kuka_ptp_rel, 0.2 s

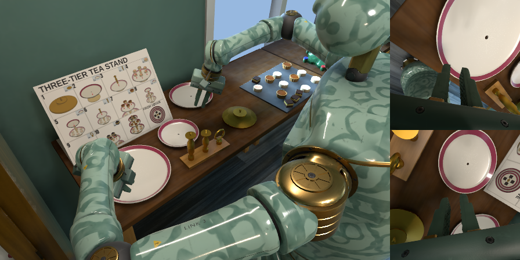R joints 101 40 -97 107 104 -85 -24, 522 -140 143, 24 13 -96, 85 45 27, 16. L joints 90 58 -92 99 117 -75 76, 516 253 99, 10 -34 -93, 28 -89 36, 16. Torso joints 292. Base. Camera 87 555 752, 41 -62 -67, -84 -55 0

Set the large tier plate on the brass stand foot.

R: PTP_REL {A1 -5.28, A2 -5.10, A3 3.39, A4 -7.59, A5 -1.04, A6 4.39, A7 -19.19}
L: PTP_REL {A1 -4.29, A2 0.05, A3 1.57, A4 -7.54, A5 1.51, A6 3.77, A7 -8.67}
